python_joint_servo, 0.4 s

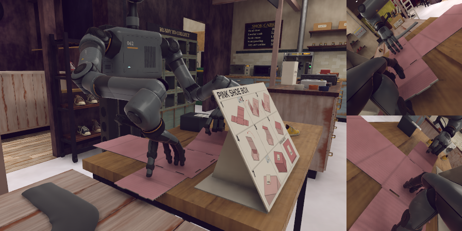R joints 44 36 -27 55 84 -90 -93, 607 -266 819, 2 -2 -100, -22 97 -2, 96, tips 17 -13 122, 29 106 123, 6 107 124, -18 107 121. L joints 21 19 -19 97 59 -77 -47, 550 63 842, 3 -14 -99, -23 96 -14, 30, tips 18 -15 108, 27 -78 109, 6 -44 75, -13 -40 67. Torso joints 676. Base. Camera 1129 -695 1119, -73 66 -20, 67 74 1
right.servo_j([0.774, 0.625, -0.475, 0.965, 1.472, -1.576, -1.625])
right.gripper.move(0.096)
right.move_thumb(0.017, -0.013, 0.122)
right.move_index(0.029, 0.106, 0.123)
right.move_middle(0.006, 0.107, 0.124)
right.move_ring(-0.018, 0.107, 0.121)
left.servo_j([0.359, 0.325, -0.337, 1.686, 1.027, -1.350, -0.814])
left.gripper.move(0.030)
left.move_thumb(0.018, -0.015, 0.108)
left.move_index(0.027, -0.078, 0.109)
left.move_middle(0.006, -0.044, 0.075)
left.move_ring(-0.013, -0.040, 0.067)
torso.move(0.676)
base.move(0.000, 0.000, 0.000)

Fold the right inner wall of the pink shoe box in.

right.servo_j([0.778, 0.613, -0.496, 0.950, 1.449, -1.562, -1.621])
right.move_middle(0.006, 0.110, 0.125)
left.servo_j([0.440, 0.287, -0.340, 1.718, 0.999, -1.415, -0.706])
left.move_thumb(0.017, -0.015, 0.108)
left.move_index(0.026, -0.078, 0.109)
base.move(0.000, 0.000, 0.001)
